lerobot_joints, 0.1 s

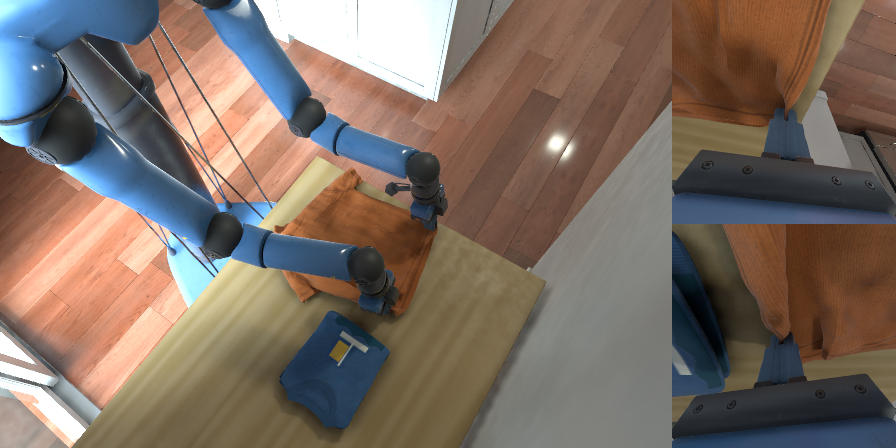R joints -14 29 70 -2 -87 9, 637 -78 21, 21 3 -98, -10 99 0, 3. L joints -4 27 74 -1 -88 4, 642 179 21, 21 0 -98, 0 100 0, 3. Torso joints 641. Base. Camera 757 -416 1135, -26 38 -89, 87 49 -5
{"right_j1.pos": -14.4, "right_j2.pos": 28.8, "right_j3.pos": 70.5, "right_j4.pos": -1.6, "right_j5.pos": -87.0, "right_j6.pos": 8.5, "right_grip.pos": 3, "left_j1.pos": -4.0, "left_j2.pos": 26.7, "left_j3.pos": 74.0, "left_j4.pos": -0.6, "left_j5.pos": -88.3, "left_j6.pos": 3.9, "left_grip.pos": 3, "t1.pos": 640.5, "forward.pos": 0.0, "left.pos": 0.0, "turn_left.pos": 0.0}

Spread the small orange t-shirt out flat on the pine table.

{"right_j1.pos": -13.4, "right_j2.pos": 28.5, "right_j3.pos": 74.0, "right_j4.pos": 0.0, "right_j5.pos": -89.4, "right_j6.pos": 8.7, "right_grip.pos": 0, "left_j1.pos": -3.5, "left_j2.pos": 26.9, "left_j3.pos": 76.8, "left_j4.pos": 0.9, "left_j5.pos": -90.6, "left_j6.pos": 3.2, "left_grip.pos": 4, "t1.pos": 640.6, "forward.pos": 0.1, "left.pos": 0.0, "turn_left.pos": 0.0}
